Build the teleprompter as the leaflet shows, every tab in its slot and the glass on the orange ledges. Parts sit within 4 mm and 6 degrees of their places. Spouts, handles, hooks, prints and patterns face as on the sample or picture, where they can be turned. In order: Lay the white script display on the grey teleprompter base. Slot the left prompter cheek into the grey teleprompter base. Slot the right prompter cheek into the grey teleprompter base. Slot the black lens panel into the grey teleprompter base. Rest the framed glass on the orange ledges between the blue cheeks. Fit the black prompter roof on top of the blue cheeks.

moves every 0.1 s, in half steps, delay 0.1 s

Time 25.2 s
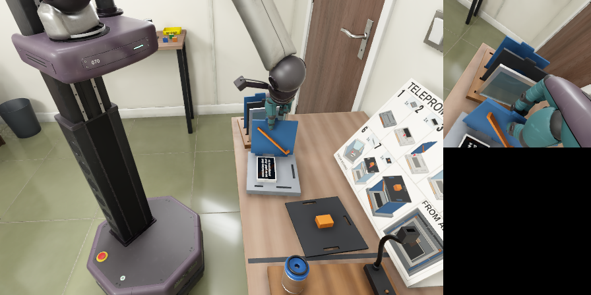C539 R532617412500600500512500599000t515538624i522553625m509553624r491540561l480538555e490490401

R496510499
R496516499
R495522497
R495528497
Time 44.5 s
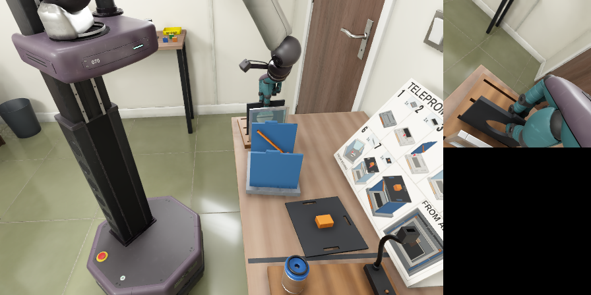C539 R532620445500600495490505599000t515537624i524551626m508552624r490540562l479539556e493491422

hold
Rt504533484r500501498l501499499
hold
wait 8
R498486500
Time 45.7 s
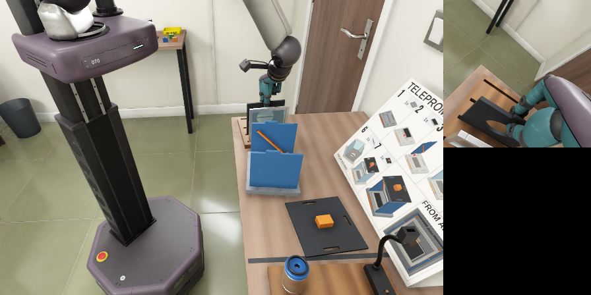C539 R532620445500600495490505599000t515536624i523551626m508552624r490541559l480538554e493491422

R498470501
R498448501
R496430501e477450501
R496406499500506500500
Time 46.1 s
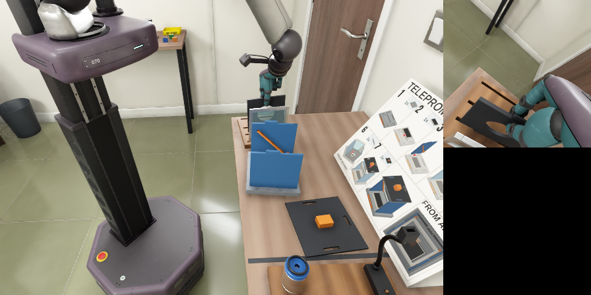C539 R532613445501600495490505599000t515536624i523551626m508552624r490541559l480538554e490486423

R496390499500514500500
R494384499500526500500
R490386498502536500500
R486392497502544500500
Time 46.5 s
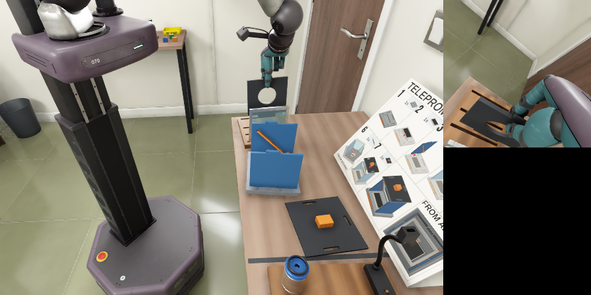C539 R532595445500600495502505600000t515536624i523551626m508552624r490541559l480538554e482471423

R481394493502546500500
R471396491502548500500
R465400485502548500500
R463406474502548500500
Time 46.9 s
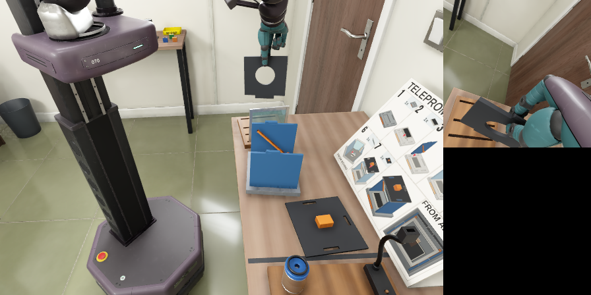C539 R528577444499600496529504596000t515536624i523551626m508552624r490541559l480538554e468457424

R469414459502546500500
R486432439502546499500
R505450421500546498500
R524470409500546498500
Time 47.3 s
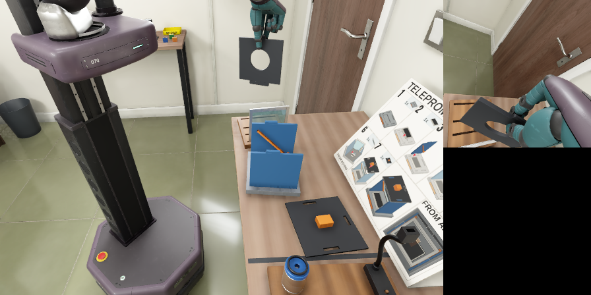C539 R525565435499600498554502584000t515536624i523551626m508552624r490541559l480538554e455448422

R538484404500546500500
R546496406502548500500
R550504407502548499500
R551508410500548498500e528518478
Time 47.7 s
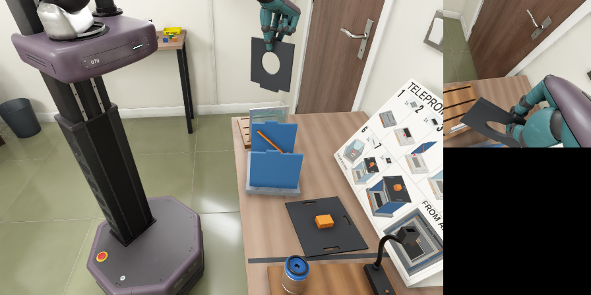C539 R531563421498600499573502568000t515536624i523551626m508552624r490541559l480538554e456448420

R551512410500546498500
R552520412500546498500
R551528416500546498500
R548542421500548498500
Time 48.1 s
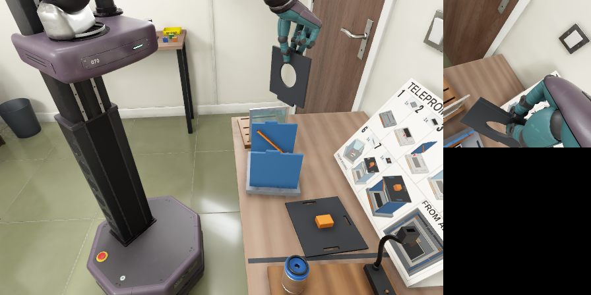C539 R542567404499600501590501543000t515536624i523551626m508552624r490541559l480538554e463453416

R542554430499546498500
R529568447499542498500
R516578467499536498500
R506572483500524498500
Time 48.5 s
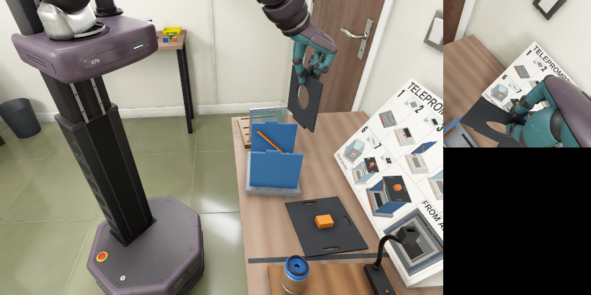C539 R548578394500600501598500519000t515536624i522551626m508552624r490541559l480538554e471460413

R499558494
R497534497
hold
hold
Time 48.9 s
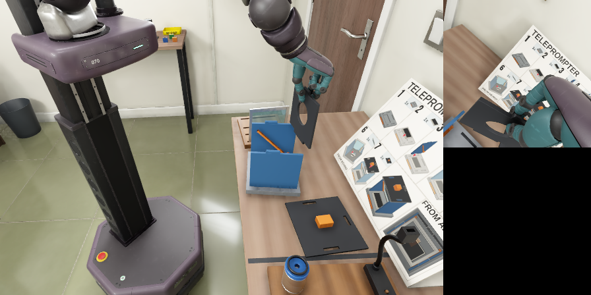C539 R548586393500600501599500514000t515536624i522551626m508552624r490541559l480538554e474463410

hold
hold
R499508498502502500500
R499520496506506501500
R499536496506508501500
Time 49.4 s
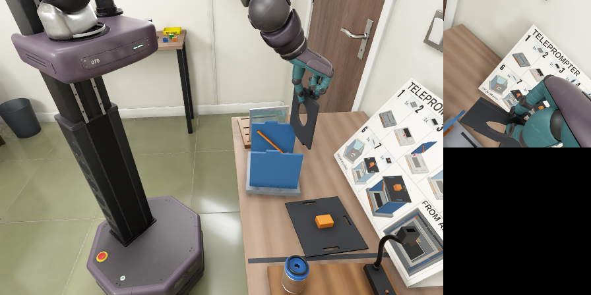C539 R548586393500600501599500514000t515536624i522551626m508552624r490541559l480538554e475464410

R499546498504510501500
R498556500502518499500
R496562499500528498500
R494566499500534500500
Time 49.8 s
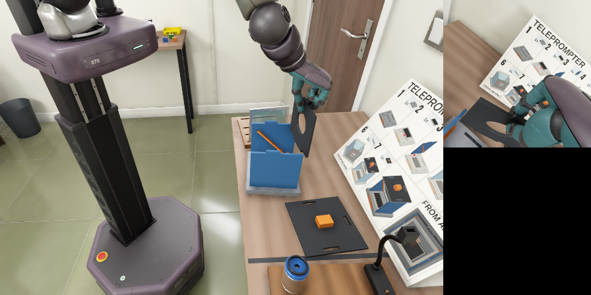C539 R549593393500600504600500508000t515536624i522551626m508552624r490541559l480538554e478468408

R494566499498536500500
R496566499498526500500
R498564500498516500500
R499556498
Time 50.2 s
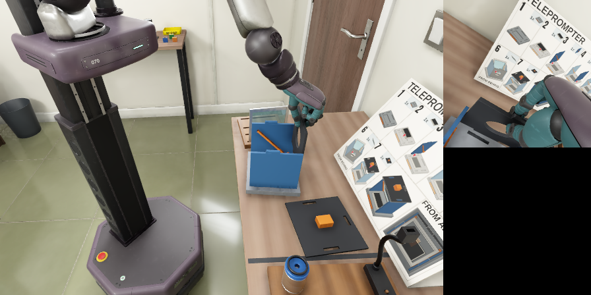C539 R549606393501600504599500488000t515536624i522551626m508552624r490541559l480538554e487479417

R497546497
R496528499
hold
hold
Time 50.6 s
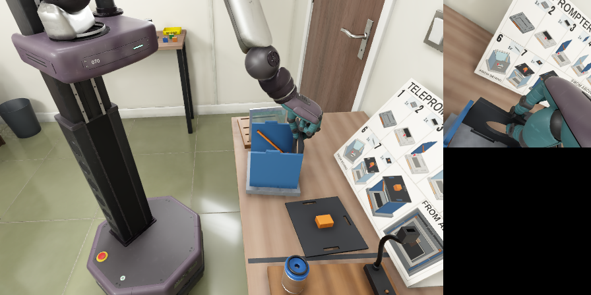C539 R549614393500600503599500486000t515536624i522551626m508552624r490541559l480538554e490485419

hold
R498502501
R498506501
R498510501
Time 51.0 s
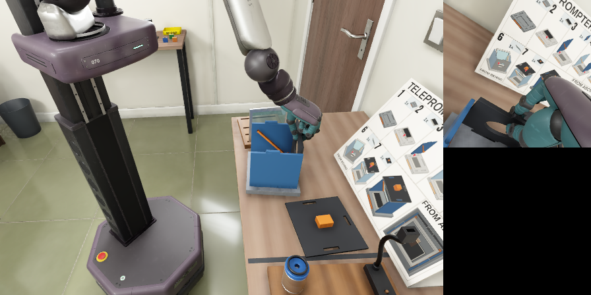C539 R549615393501600503599500486000t515536624i522551626m508552624r490541559l480538554e490485419

R498512501
R498512500
R498512500
hold
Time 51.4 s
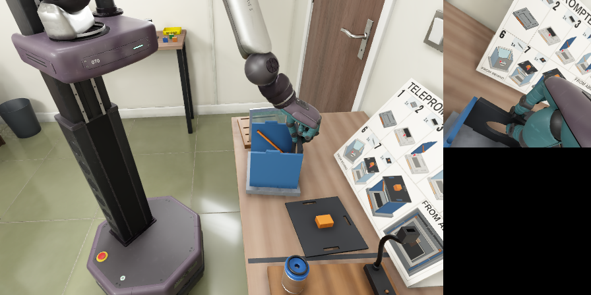C539 R549617393500600503599500486000t515536624i522551626m508552624r490541559l480538554e491487419

hold
hold
hold
R496506501
R496512501e506516510
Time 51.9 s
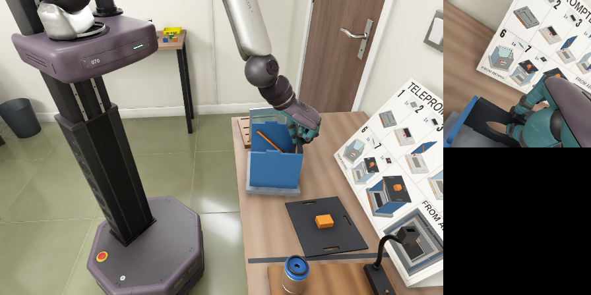C539 R549618393501600503599500486000t515536624i522551626m508552624r490541559l480538554e491488419

R494518501e508520510
R494520501e508520510
R494520499e509522506
R492524500
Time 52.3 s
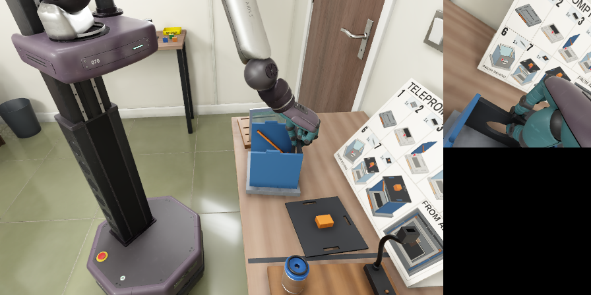C539 R549620393501600503599499486000t515536624i522551626m508551624r490541559l480538554e492490421

R492524500
R492522500
R494510499
R496500499
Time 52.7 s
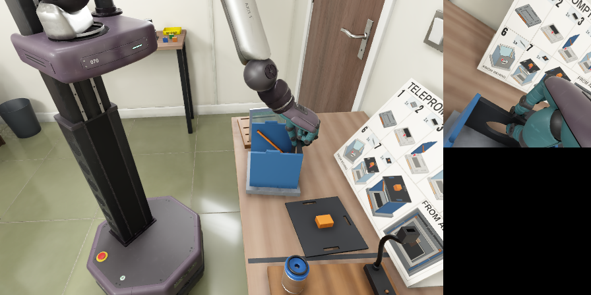C539 R549620393501600503599499486000t515537624i522551626m508551623r490541559l480538554e492491421

R496498499
R496498499
hold
hold
Rt503526489i497486494m497491495l500499500
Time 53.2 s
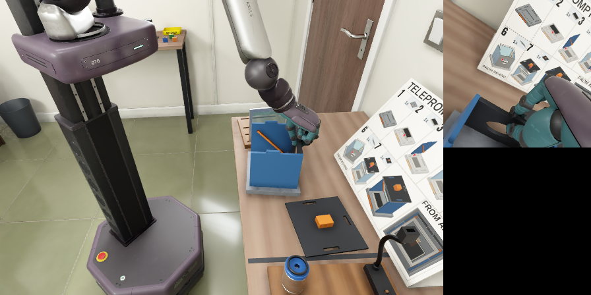C539 R549620393501600503599500486000t515537624i522551626m508552624r490541559l480538554e492490420

Rt501509497i499495498m499497498l500499500
Rt500499500i501501500m501501500l500501500
Rt500497500i501504501m501503500l500501500
Rt500495500i500507501m501505500
Rt500485500i499519499m501515500r500500502l500500502
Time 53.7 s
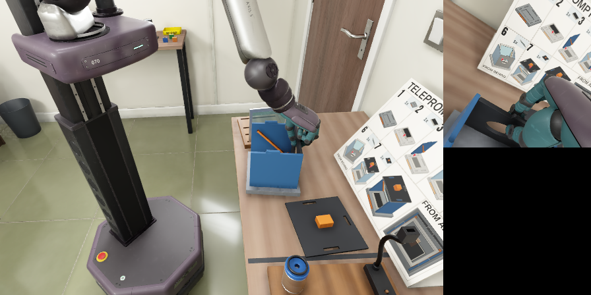C539 R549620393500600503599500486006t515534624i522554627m509554624r490541559l479539554e492490420

Ri501517499m499515500l500500503
Rt500492500i501512500m499512501
Ri501506500m498505501r500500502l500501503
Ri501502499m498502501l500501503
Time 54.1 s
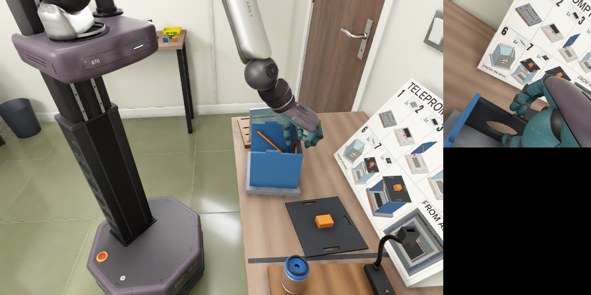C539 R549620393500600503599500486035t515521625i523571626m508571625r490541561l479539557e492490421

Rr500500502l500500502
Rr500500502
hold
Rr500500502
R496496499
R496482499r500499501
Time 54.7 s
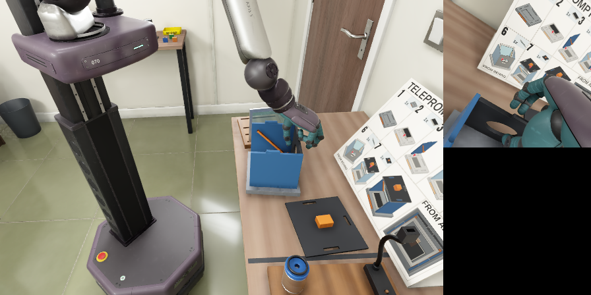C539 R549620393501600503599500486036t515521625i524573625m506572625r490541565l478539559e492490421

R496462499500502500500r500499501
R498440501500504500500
R497426503500508500500
R493426511500520500500
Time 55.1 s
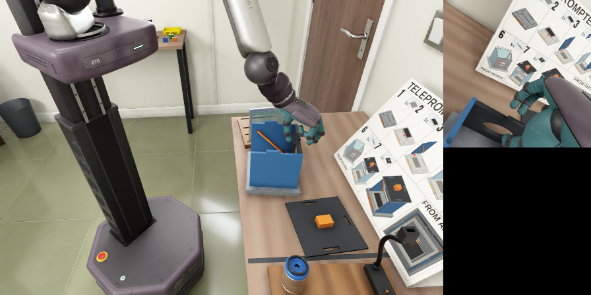C539 R548613393501600503599500484036t515521625i524573625m506572625r490540566l478539559e489482420

R489432518500532500500
R484444533498542500500
R481450543498546501500
R479458551498548501500
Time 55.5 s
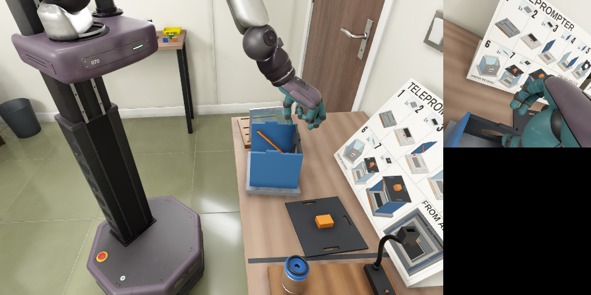C539 R547602396501600503594500467036t515521625i524573625m506572625r490540566l478539559e483475432

R476464554500548502500
R474472557500546500500
R473478559498546500500
R475484562498546500500
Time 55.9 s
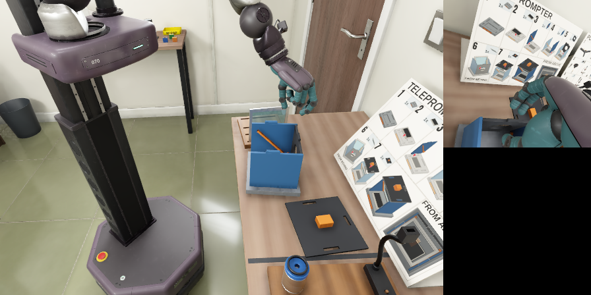C539 R544597404501600502583500445036t515521625i524573625m506572625r490540566l478539559e478473446

R475490562498548501500
R475498562500546502500
R475506562500546502500e462534579
R473512561500546502500e466538570
